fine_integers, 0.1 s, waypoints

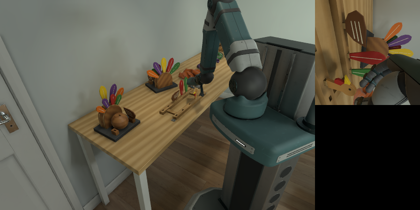R -62 -509 109, -61 -42 -67, 53 -85 4, 19, tips 16 30 124, 24 64 125, 6 64 125. Base. Camera 545 439 653, -28 -81 -52, -93 37 -7
-6242,-50859,10899,25608,7146,-11113,1940,1552,2963,12438,2410,6393,12491,613,6413,12497,0,0,0

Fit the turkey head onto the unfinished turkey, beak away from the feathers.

-6092,-50905,8337,25701,7001,-11049,1950,1560,2939,12442,2411,6334,12535,611,6419,12494,57,0,5
